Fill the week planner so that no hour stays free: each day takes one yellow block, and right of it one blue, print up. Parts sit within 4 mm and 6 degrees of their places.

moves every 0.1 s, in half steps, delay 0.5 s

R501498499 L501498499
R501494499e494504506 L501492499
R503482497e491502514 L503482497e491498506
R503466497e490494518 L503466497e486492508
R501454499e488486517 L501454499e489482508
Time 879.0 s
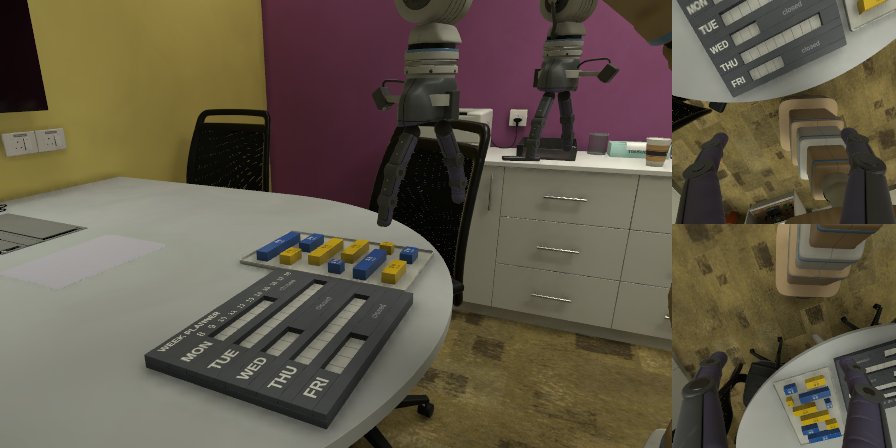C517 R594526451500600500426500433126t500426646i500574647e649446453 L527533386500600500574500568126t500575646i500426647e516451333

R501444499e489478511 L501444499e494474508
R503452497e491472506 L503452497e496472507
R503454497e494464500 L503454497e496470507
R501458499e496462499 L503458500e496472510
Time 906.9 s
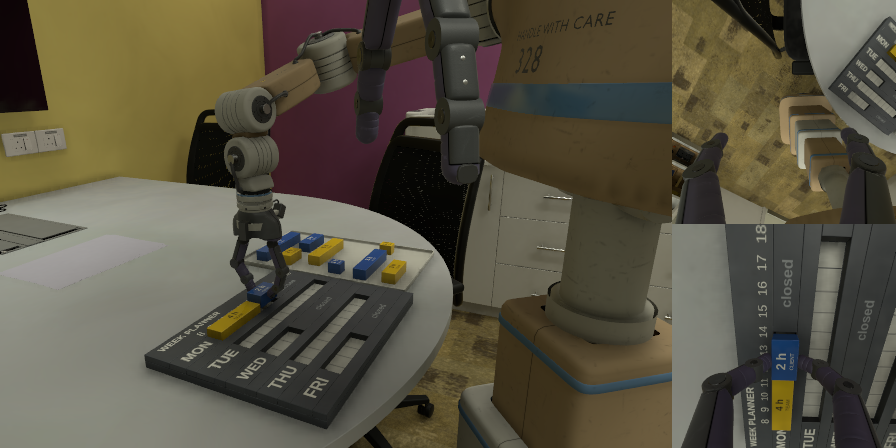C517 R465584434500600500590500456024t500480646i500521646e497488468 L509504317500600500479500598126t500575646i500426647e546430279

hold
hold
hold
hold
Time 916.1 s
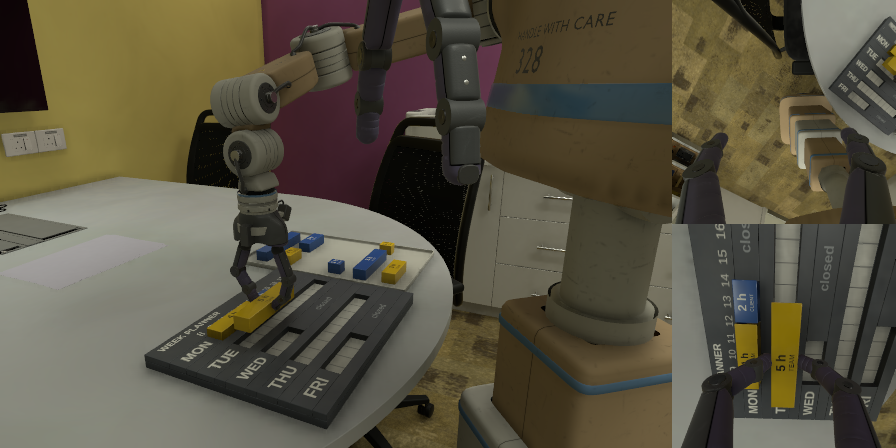C517 R470580414501600500590500456024t500480646i500520646e495487455 L509504317500600500479500598126t500575646i500426647e546430279

hold
R502496501
R503496503
hold
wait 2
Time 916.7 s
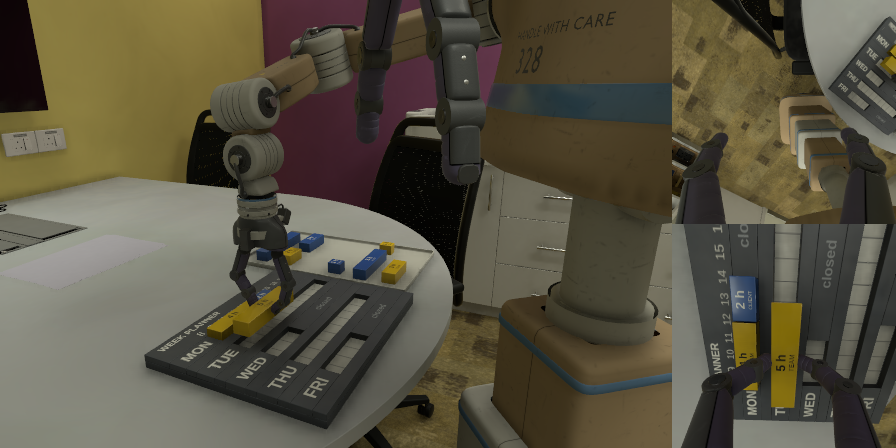C517 R470581414500600500590500456024t500480646i500520646e495488455 L509504317500600500479500598126t500575646i500426647e546430279

R502508501502500500500
R500516500504502499500
R502516500
R502512501
R502508501
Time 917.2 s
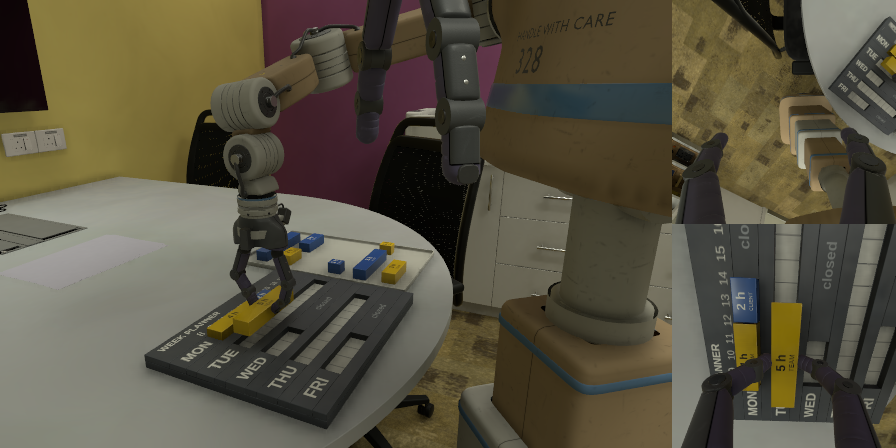C517 R470581414500600500590500456024t500480646i500520646e495488455 L509504317500600500479500598126t500575646i500426647e546430279

R502506501
R502506500
R501506498
hold
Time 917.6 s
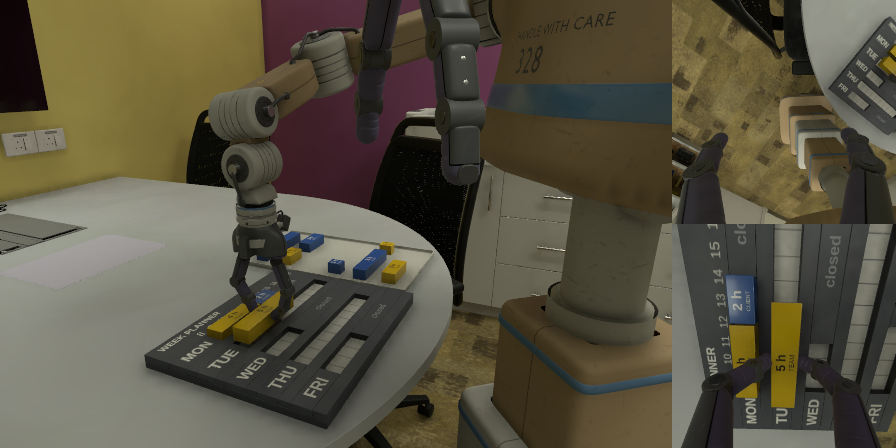C517 R469585414501600502590500456024t500480646i500520646e496490452 L509504317500600500479500598126t500575646i500426647e546430279

hold
hold
R502500500t500509497i500486495
R501502498t500499500i500499500
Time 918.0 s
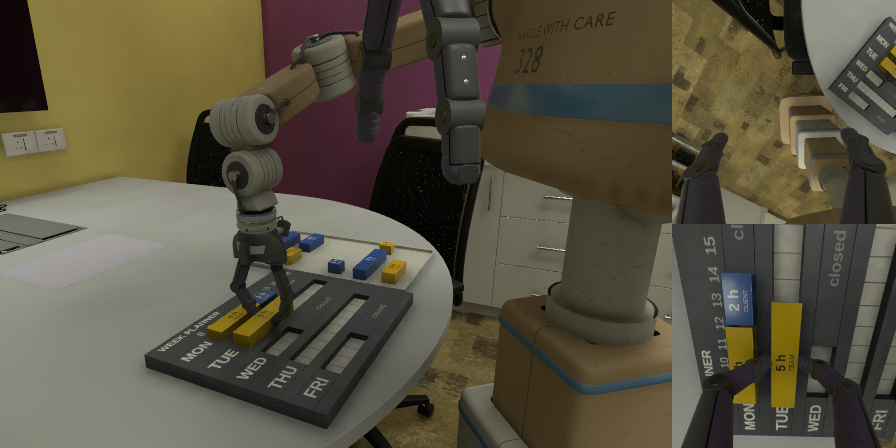C517 R469587414501600502590500456024t500480646i500520646e496491451 L509504317500600500479500598126t500575646i500426647e546430279

Rt500498500i500502500
Rt500496500i500504500
R504490499t500496500i500505500
R506482501
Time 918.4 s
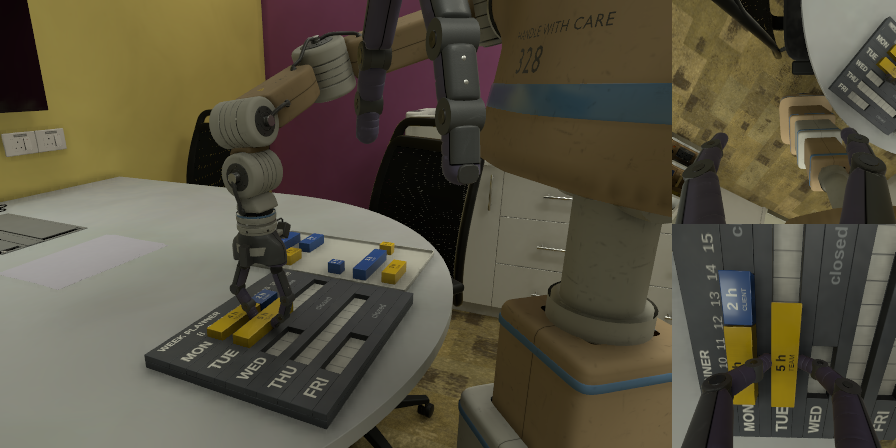C517 R469587414501600502590500456024t500480646i500521646e496491451 L509504317500600500479500598126t500575646i500426647e546430279

R511470512
R521462526t500499500
R537470551
R552482572
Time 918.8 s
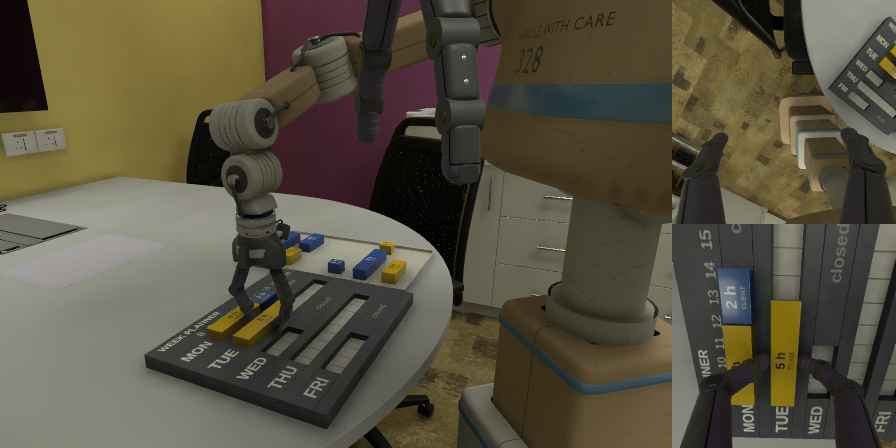C517 R469587414501600502590500456032t500475646i500524647e496491451 L509504317500600500479500598126t500575646i500426647e546430279

R559494584e519492594
R565498591
R565500591498498499500
R565502591
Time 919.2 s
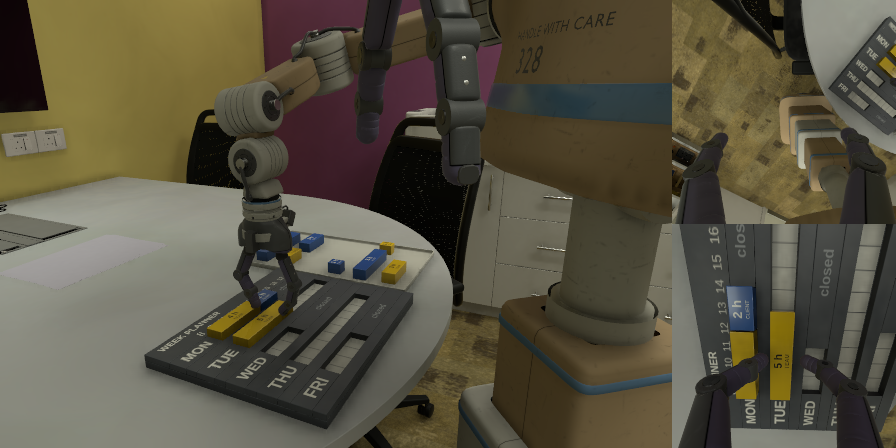C517 R473581419500600502590501456036t500473646i500526647e496488461 L509504317500600500479500598126t500575646i500426647e546430279

R565502591
R567502591
R565502589
R565502589
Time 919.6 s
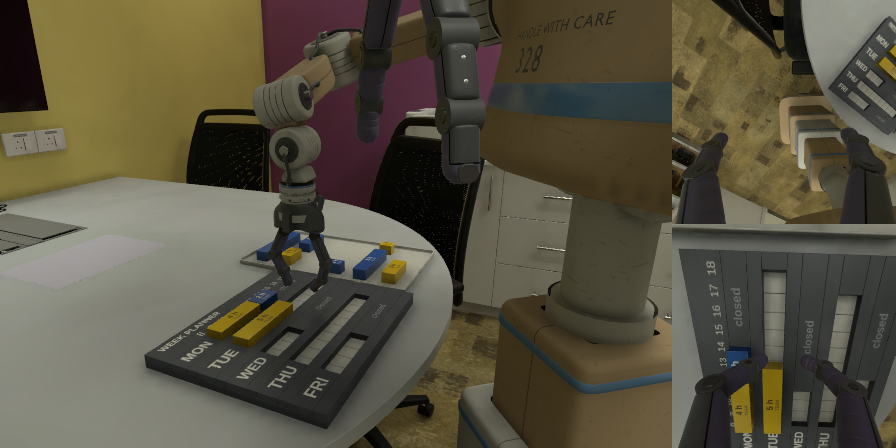C517 R486580438500600501590500456037t500473646i500526647e502487482 L509504317500600500479500598126t500575646i500426647e546430279

R565500589500500500500
R562500586
R553500574
R543500558
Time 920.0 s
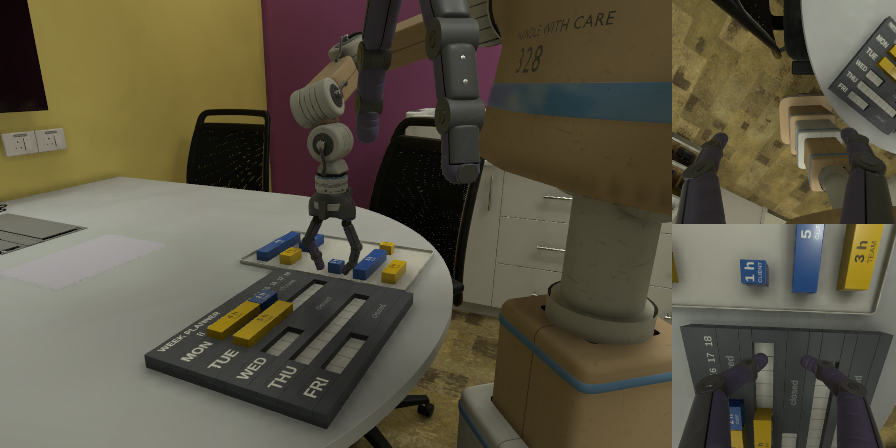C517 R498581456500600500590500456037t500473646i500526647e511486498 L509504318500600500479500598126t500575646i500426647e546430279

R530500540
R520498524
R511498512
R508498506
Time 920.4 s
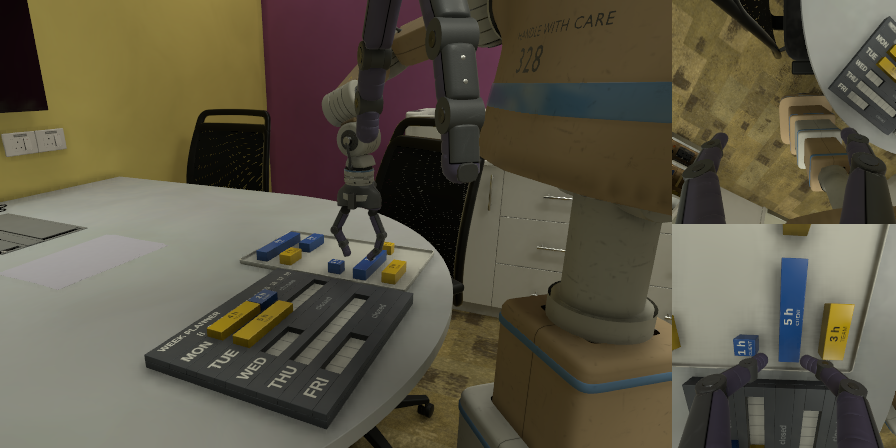C517 R513582477500600500590500456037t500473646i500526647e532480516 L509504318500600500479500598126t500575646i500426647e546430279

hold
hold
hold
hold
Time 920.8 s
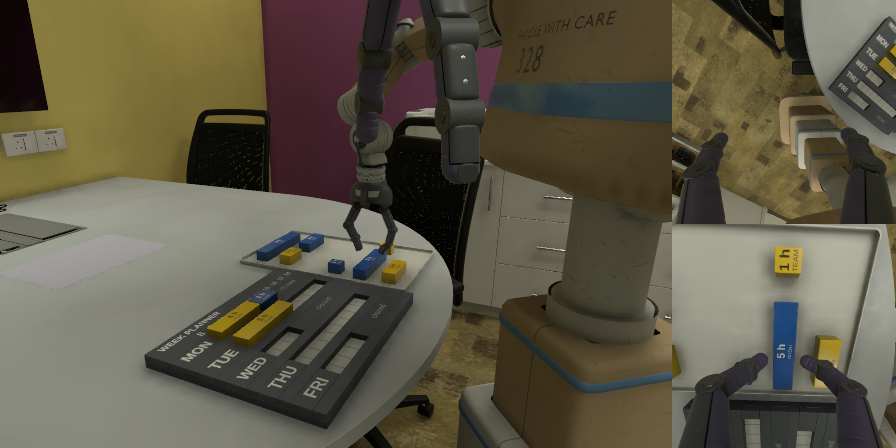C517 R517582483500600500590500457037t500473646i500526647e539478519 L509504318500600500479500598126t500575646i500426647e546430279

hold
R501498496
hold
R501496498
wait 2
R501510498t500498500i500502500
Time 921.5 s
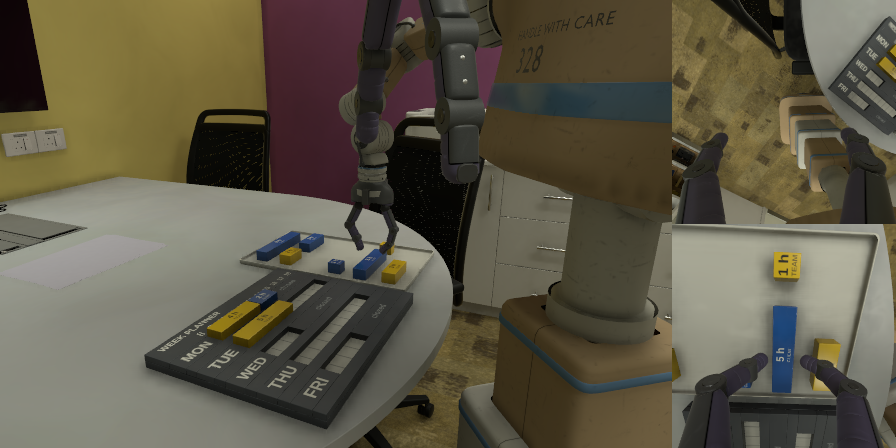C517 R518583484500600500590500456037t500473646i500526647e539478519 L509504318500600500479500598126t500575646i500426647e546430279

R499522496498502500500
R499526496t500498500
R501524498
R502516500
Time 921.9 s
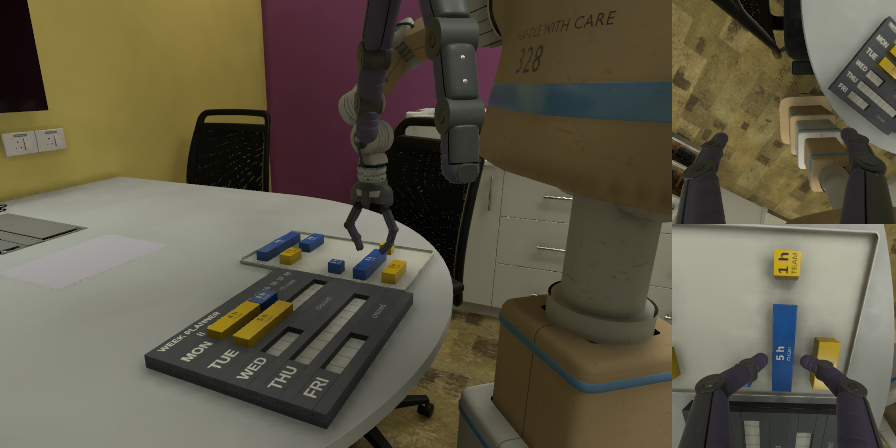C517 R518582483500600500590500456037t500473646i500526647e539478519 L509504318500600500479500598126t500575646i500426647e546430279

R501506498
R501500498
hold
R502498500
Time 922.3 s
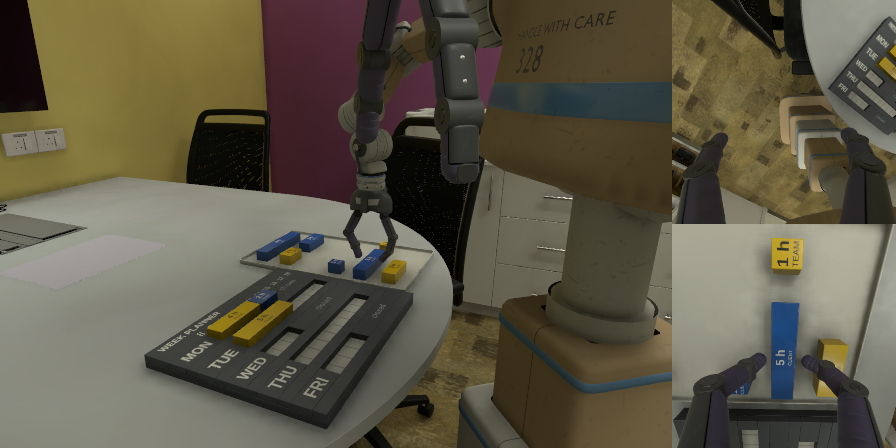C517 R517588483500600499590499456041t500471646i500528647e537480518 L509504318500600500479500598126t500575646i500426647e546430279

hold
Rt500505500i500495500
hold
Rt500505500i500495500
Rt500505500i500495500
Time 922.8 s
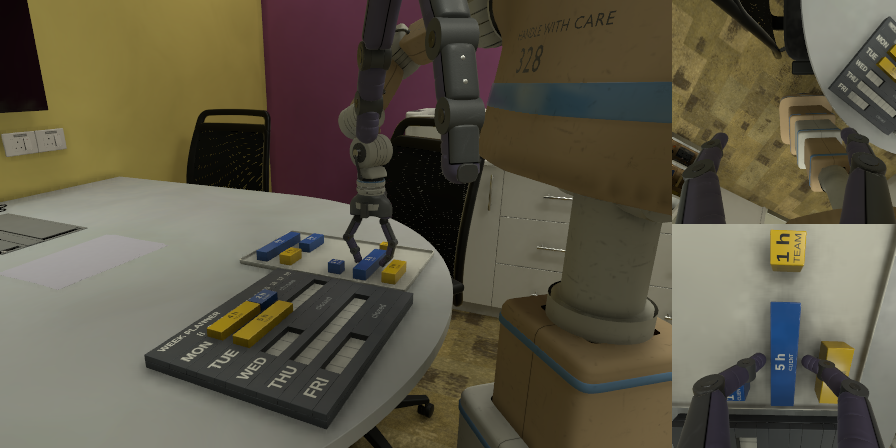C517 R517590483500600499590500456041t500471646i500528647e536481518 L509504318500600500479500598126t500575646i500426647e546430279

Rt500505500i500495500
Rt500505500i500495500
Rt500504499i500494498
Rt500510496i500484494
Rt500516493i500475489
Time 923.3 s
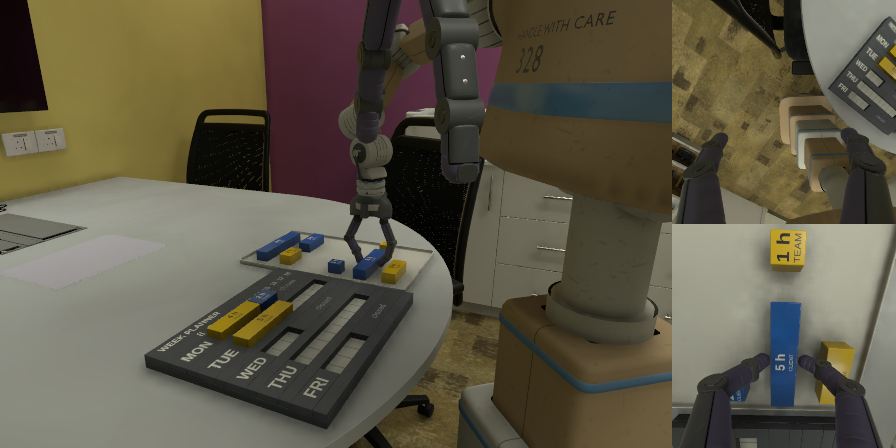C517 R517590483500600499590500456031t500476646i500523647e536481518 L509504318500600500479500598126t500575646i500426647e546430279

Rt500517493i500474489
R502494500t500518493i500474489
R502484500t500517493
R501472498
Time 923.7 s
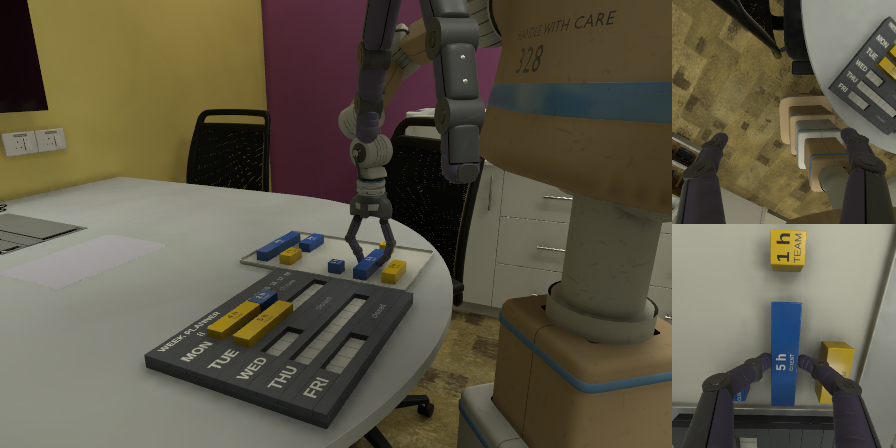C517 R517590483500600499590500456026t500479646i500521647e536481518 L509504318500600500479500598126t500575646i500426647e546430279

R496460491
R487450480
R467454458
R453464439e436510466
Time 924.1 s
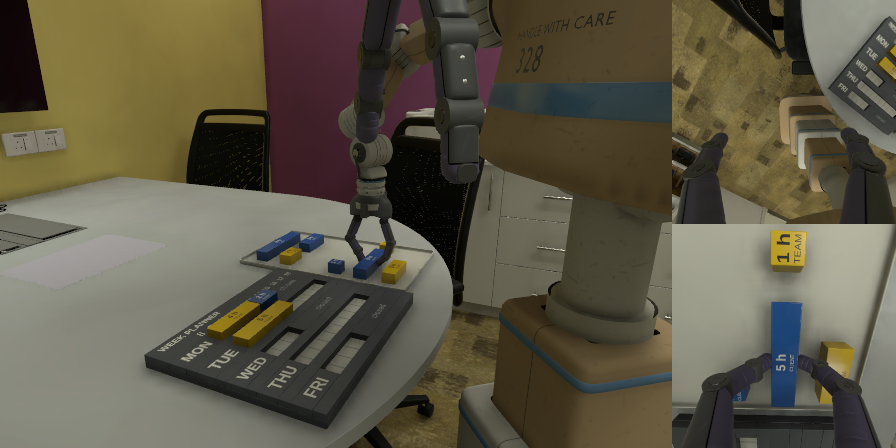C517 R517588483500600499590500456024t500480646i500521646e537481518 L509504318500600500479500598126t500575646i500426647e546430279

R444480431e420514451
R440490428e418516442
R441496426502498500500e421516437
R443498427
